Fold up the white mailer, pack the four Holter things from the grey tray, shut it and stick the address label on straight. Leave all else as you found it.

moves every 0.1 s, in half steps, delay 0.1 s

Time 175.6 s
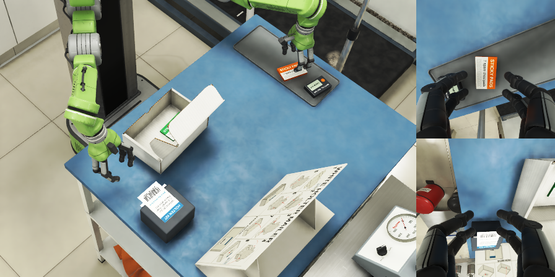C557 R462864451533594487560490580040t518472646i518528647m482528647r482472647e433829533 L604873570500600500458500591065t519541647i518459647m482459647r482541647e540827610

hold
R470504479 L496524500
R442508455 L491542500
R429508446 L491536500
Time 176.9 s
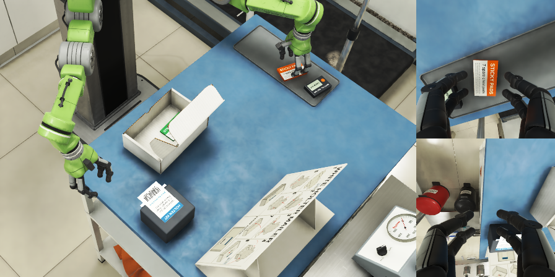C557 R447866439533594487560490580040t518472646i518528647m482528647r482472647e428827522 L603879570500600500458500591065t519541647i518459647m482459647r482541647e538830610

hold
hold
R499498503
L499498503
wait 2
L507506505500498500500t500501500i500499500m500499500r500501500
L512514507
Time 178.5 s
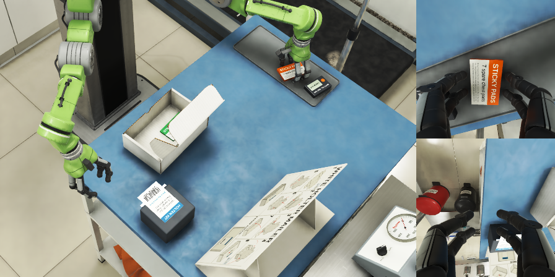C557 R447866439533594487560490580040t518472646i518528647m482528647r482472647e428827522 L604888571501600500457501590067t519542647i518459646m482458647r482542646e539835611

Lt500497500i500503500m500503500r500497500
Lt500492500i500508500m500508500r500491500
Lt500488500i500512500m500512500r500488500
Lt500488500i500512500m500512500r500488500
Lt500497500i500511500m500511500r500488500
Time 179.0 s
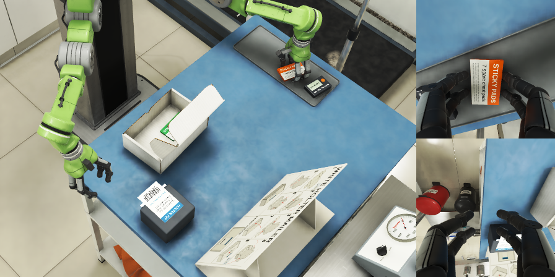C557 R447866439533594487560490580040t518472646i518528647m482528647r482472647e428827522 L605889571501600500457501590055t519535647i518464646m482464647r482537646e539835611

L495508504501500502500t500497499i500504499m500503499r500498500
Lt500493498i500509498m500509498r500493499
Lt500490497i500512497m500512497r500490498
hold
Lt500491498i500512498
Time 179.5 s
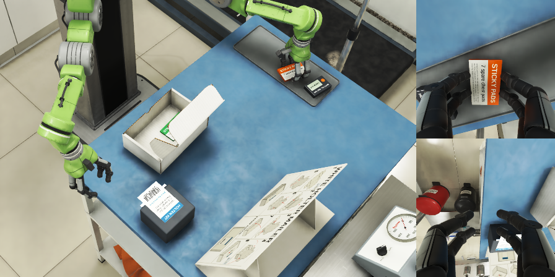C557 R447866439533594487560490580040t518472646i518528647m482528647r482472647e428827522 L605889571501600500457500590051t519533646i518466646m482466646r482534646e539835611

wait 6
L497504504
L497490504
L497470504
L499444503
L499434503
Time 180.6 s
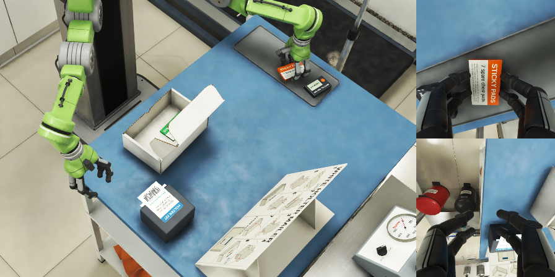C557 R448866439533594487560490580040t518472646i518528647m482528647r482472647e428827522 L604886571500600500457500590051t519532646i518466646m482466646r482533646e539834611

L499454503
hold
hold
hold
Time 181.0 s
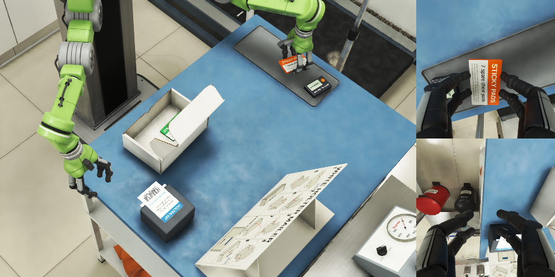C557 R447866439533594487560490580040t518472646i518528647m482528647r482472647e428827522 L604877571500600500457500590051t519532646i518466646m482466646r482533646e539829611

hold
R503498505 L453474485497492499500
R504498509 L407452469496486497500
L379440461496482497500
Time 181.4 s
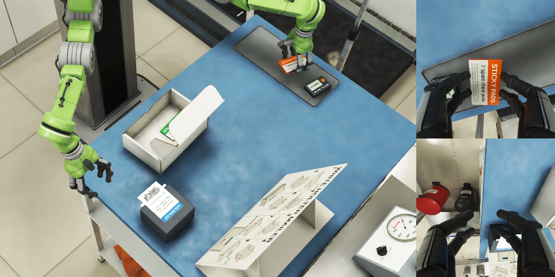C557 R448866439533594487560490579040t518472646i518528647m482528647r482472647e428827522 L602876570500600500455501590051t519532646i518466646m482466646r482533646e537829611

R498498505500498500500 L376446460496482497500e430492507
L377462457495482498500
L375482454496480500500
L372494456496480500500e433504513
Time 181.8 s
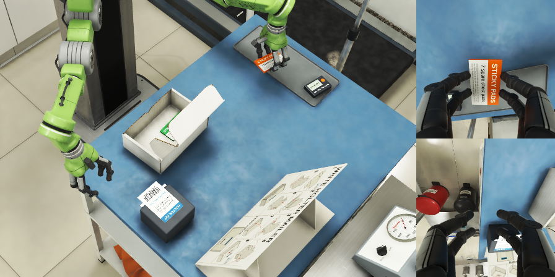C557 R448866440533594487559490580040t518472646i518528647m482528647r482472647e428827523 L577866561505600496445506583051t519532646i518466646m482466646r482533646e521828613

Re501500497 L370500456496480500500e443520510
L368502457495480498500
L369502455495480498500
L369504455496480500500
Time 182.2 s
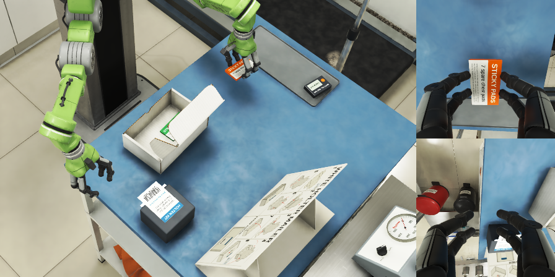C557 R448866440533594487559490580040t518472646i518528647m482528647r482472647e428827523 L552865551508600494434510574051t519532646i518466646m482466646r482533646e508831616

L371504454496480500500
L376504447496484500500
L384504436498488501500
L398502418500492504500
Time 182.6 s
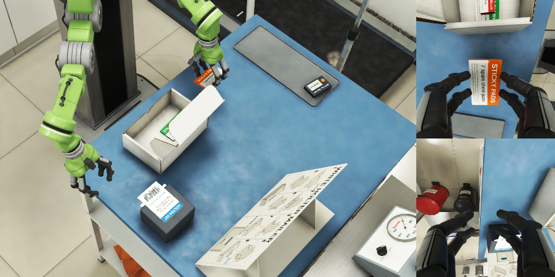C557 R448866440533594487559490580040t518472646i518528647m482528647r482472647e428827523 L526866541510599492425513565051t519532646i518466646m482466646r482533646e500829616

L408502402503496507500
L419500393504500509500
L425500392503500507500
L431500391502500508500
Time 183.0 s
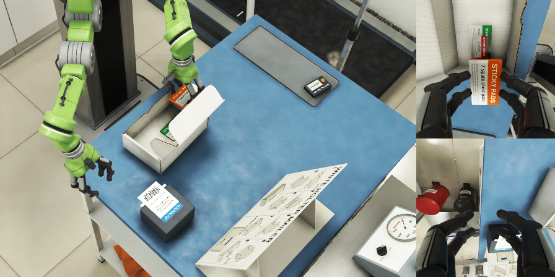C557 R448866440533594487559491580040t518472646i518528647m482528647r482472647e428827523 L507867522507600496422508562051t519532646i518466646m482466646r482533646e497823599

L435498394502500508500
L437498393502500508500
R500498504 L440504400501500506500
L456528428498502505500
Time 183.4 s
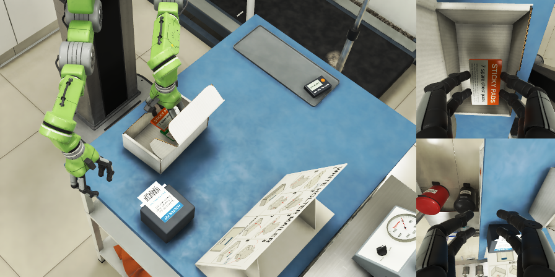C557 R448866440533594487559491580040t518472646i518528647m482528647r482472647e428827523 L493867499503600500421502562051t519532646i518466646m482466646r482533646e493813576

L474556459
L491582486496500502500
L499586498
L502570504
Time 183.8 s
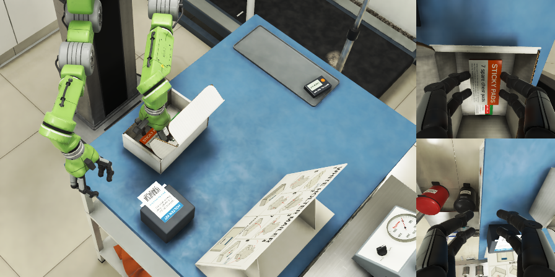C557 R448866440533594487559490580040t518472646i518528647m482528647r482472647e428827523 L487878488500600502422499562051t519532646i518466646m482466646r482533646e491810565

L501548502
L501522502
hold
hold
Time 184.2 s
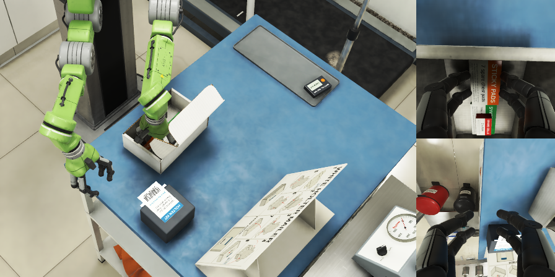C557 R448866440533594487559490580040t518472646i518528647m482528647r482472647e428827523 L487889488500600501422500562051t519532646i518466646m482466646r482533646e491815565

L500500504
hold
Lt500494499i500509499m500509499r500493499
Lt500498500i500503500m500503500r500497500
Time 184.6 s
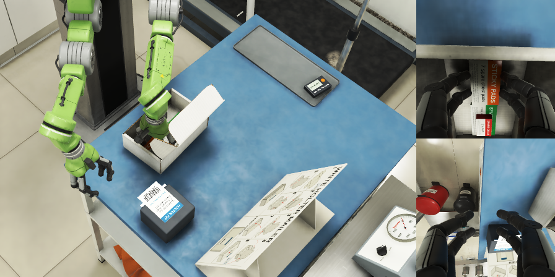C557 R448866440533594487559490580040t518472646i518528647m482528647r482472647e428827523 L487889488500600500422500562051t519533646i518466646m482466646r482534646e491816565

Lt500501500i500499500m500499500r500501500
Lt500501500i500499500m500499500r500501500
Lt500501500i500498500m500498500r500502500
Lt500502500i500497500m500497500r500502500
Lt500506500i500494500m500494500r500505500
Li500493500m500493500r500506500
Li500494500m500493500r500506500
Li500495500r500505500
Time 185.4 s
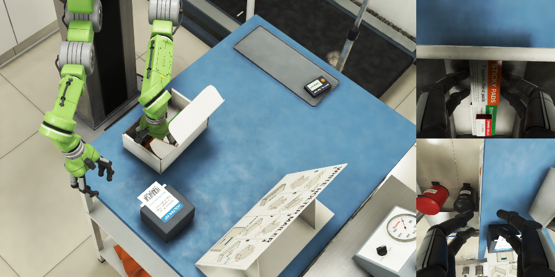C557 R448866440533594487559490580040t518472646i518528647m482528647r482472647e428827523 L487889488500600500422500562063t519539647i518460646m482461646r482539646e491816565

L500494504
L500476504i500498501e501498502
L501452502i500502501m500501501r500499501e502494504
L501424502i500504500m500502500r500498500e499484498
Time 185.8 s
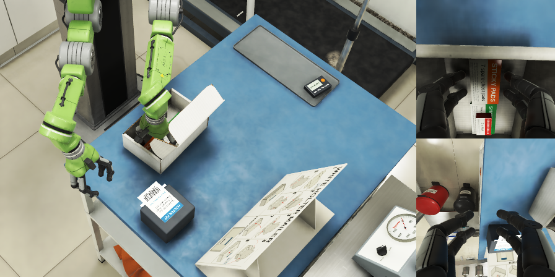C557 R448866440533594487559490580040t518472646i518528647m482528647r482472647e428827523 L487887488500600500422500562069t519541647i518456646m482457646r482543646e491816565

Re501500497 L502410508m500503500e501470502
L514416529499500498500r500498500
L530438557498500496500
L550466589497500495500
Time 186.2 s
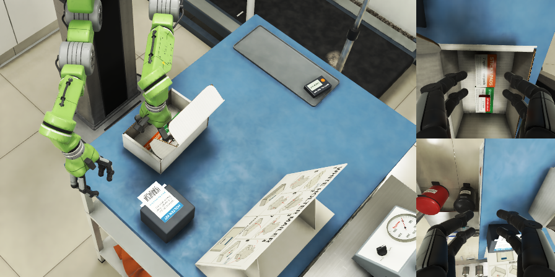C557 R448866440533594487559490580040t518472646i518528647m482528647r482472647e428827523 L488871490500600499422501562065t519541647i518459646m482459646r482541646e491812568

L562484610497500495500
L567498621497500493500
L569500620497500493500
L572498616498500492500e519538602
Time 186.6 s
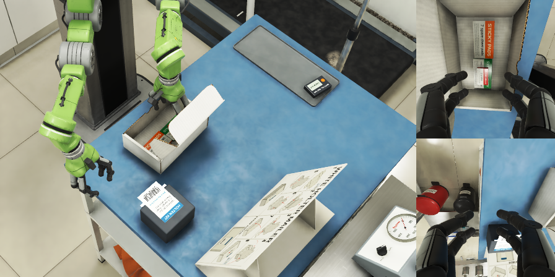C557 R448866440533594487559490580040t518472646i518528647m482528647r482472647e428827523 L499867510504600495422507562065t519541647i518459646m482459646r482540647e495821589

L577498612499500494500
L586500603499500494500
L595498590500502496500
L609498565504504498500
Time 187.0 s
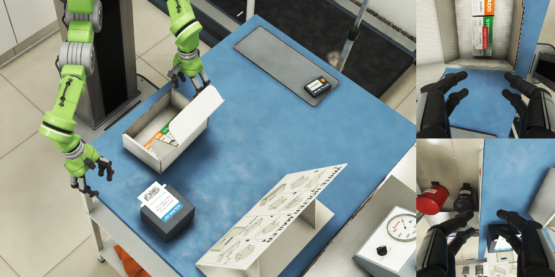C557 R448866440533594487559490580040t518472646i518528647m482528647r482472647e428827523 L515866532509599491422512562065t519541647i518459646m482459646r482540647e499828610

L623498543504506500500
L633498527505508502500
L635498521505510502500
L635496521505510502500
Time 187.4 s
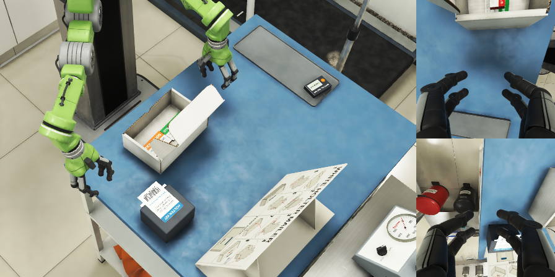C557 R448866440533594487559490580040t518472646i518528647m482528647r482472647e428827523 L539866542508599492425511565065t519541647i518459646m482459646r482540647e505829613

L635496521504510500500
L635496521503510501500
L637496520503510501500
L634498519503508501500
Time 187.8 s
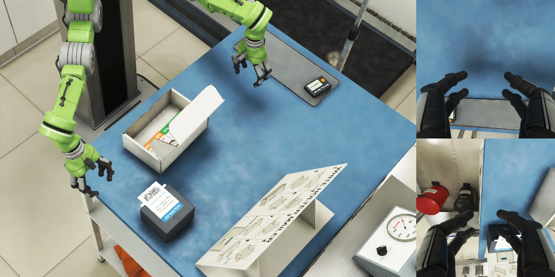C557 R448866440533594487559490580040t518472646i518528647m482528647r482472647e428827523 L566865545505600495430507571065t519541647i518459646m482459646r482540647e518826607

L631502519503508501500
L624514518503508501500
L618526518503510501500
L611538517502508499500
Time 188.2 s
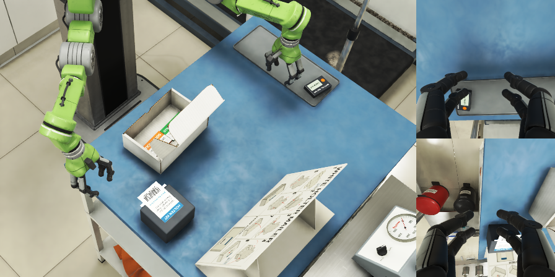C557 R448866440533594487559490580040t518472646i518528647m482528647r482472647e428827523 L592866549502600498434503575065t519541647i518459646m482459646r482540647e535821601

L606542517502508499500
L601544515500508500500
L588538513500506500500
L561526511499504498500
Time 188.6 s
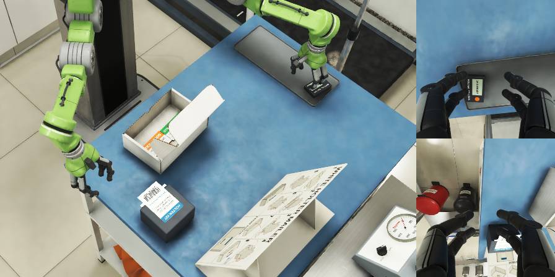C557 R448866440533594487559490580040t518472646i518528647m482528647r482472647e428827523 L614875552499600500439499579065t519541647i518459646m482459646r482540647e552816597

L532512507
L511504504
hold
hold
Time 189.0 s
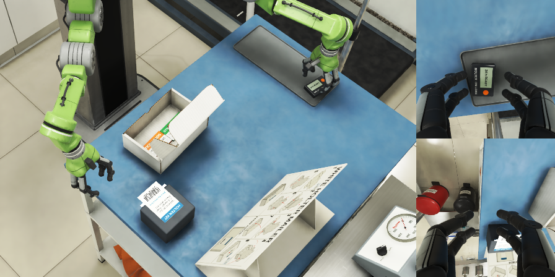C557 R448866440533594487559490580040t518472646i518528647m482528647r482472647e428827523 L623878553499600500440499580065t519541647i518459646m482459646r482540647e559812596

hold
hold
L504504505t500497500i500504500m500504500r500496500
L508510507t500493499i500510499m500510499r500491499
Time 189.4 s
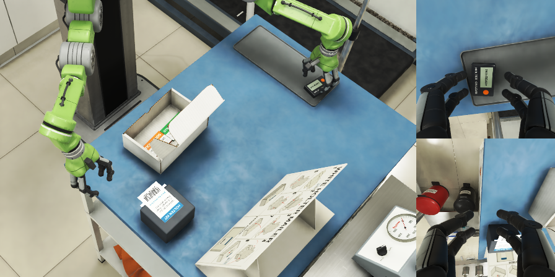C557 R448866440533594487559490580040t518472646i518528647m482528647r482472647e428827523 L623879553500600500440500580065t519541647i518459646m482459646r482540647e558812596

L508522507t500499500i500501500m500501500r500499500
L502530504r500502500
L497534504
L497530504m500497500
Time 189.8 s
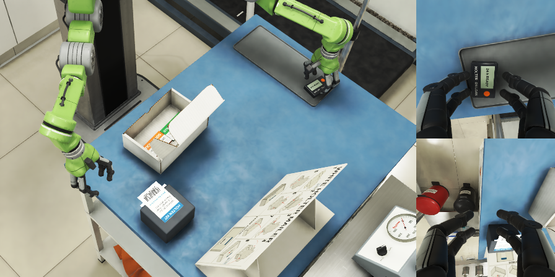C557 R448866440533594487559490580040t518472646i518528647m482528647r482472647e428827523 L624883554499600500440500580059t519538647i518463646m482463646r482537646e560812596

Re501498497 L497518504e501516497
Lr500501500
hold
hold
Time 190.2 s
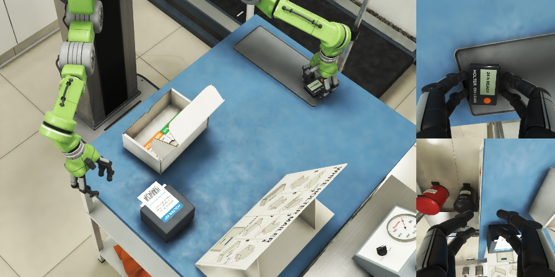C557 R448866440533594487559490580040t518472646i518528647m482528647r482472647e428827523 L624887554500600500440500580062t519539647i518461646m482461646r482539646e560815596

hold
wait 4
Lt500494500i500506500m500506500r500494500
Lt500489500i500511500m500511500r500489500
Lt500488500i500512500m500512500r500488500
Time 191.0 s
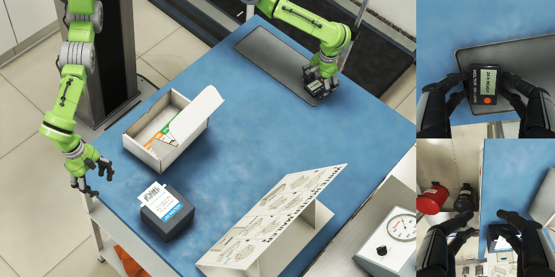C557 R448866440533594487559490580040t518472646i518528647m482528647r482472647e428827523 L624887554500600500440500580056t519536647i518463646m482463646r482537647e560815596

Lt500499500i500503500m500503500r500488500
Lt500495499i500507499m500507499r500494499
Lt500489497i500516496m500515496r500487496
Lt500484496i500523494m500523494r500480494
hold
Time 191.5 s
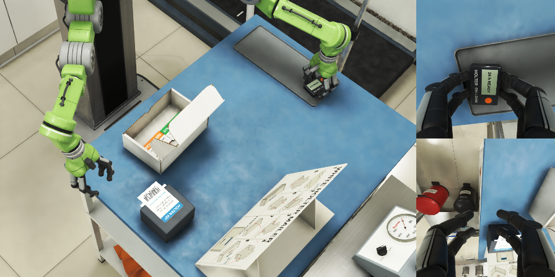C557 R448866440533594487559490580040t518472646i518528647m482528647r482472647e428827523 L624887554500600500440500580050t519532647i518466647m482466646r482532647e560815596

Lm500521495
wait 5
L497488504
L497472504
L497452504
L495436504
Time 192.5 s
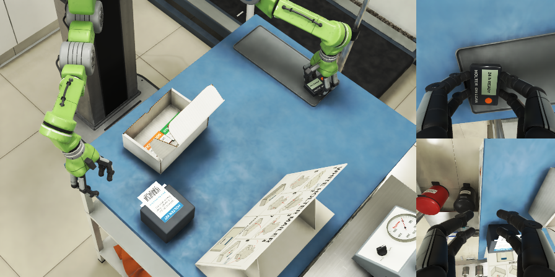C557 R448866440533594487559490580040t518472646i518528647m482528647r482472647e428827523 L624885554500600500440500580049t519532647i518467646m482466646r482532647e560814596

L497442504
L497468504
hold
hold
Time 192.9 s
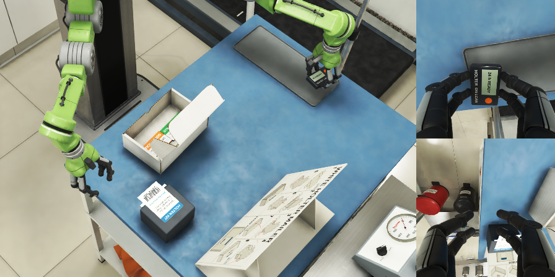C557 R448866440533594487559490580040t518472646i518528647m482528647r482472647e428827523 L624875554500600500440500580049t519532647i518467646m482466646r482532647e559812596

hold
hold
L454482498499498498500e465546506
L412468492498494496500e434574510
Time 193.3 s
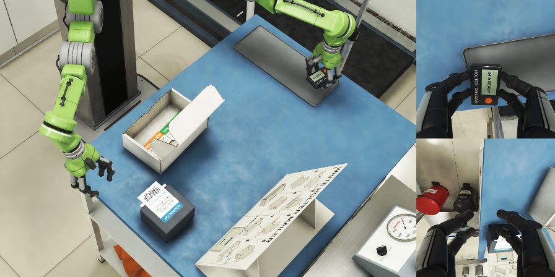C557 R448866440533594487559490580040t518472646i518528647m482528647r482472647e428827523 L624875554500600500440500580049t519532647i518467646m482466646r482532647e559811596

L379462490498492496500
L373458486496492497500
L369468486497492499500
L370476485498490501500
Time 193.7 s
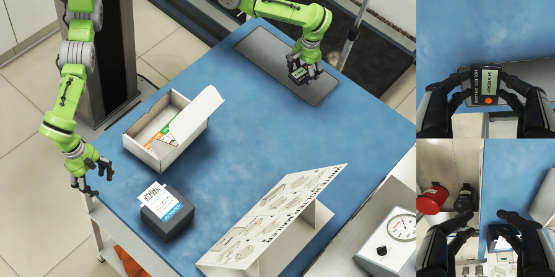C557 R448866440533594487559490580040t518472646i518528647m482528647r482472647e428826523 L604868551504600497436504577049t519532647i518467646m482467646r482532647e543825600

L369486486498490501500
L368494484497490499500
L364500486497492499500
L363502484498492501500
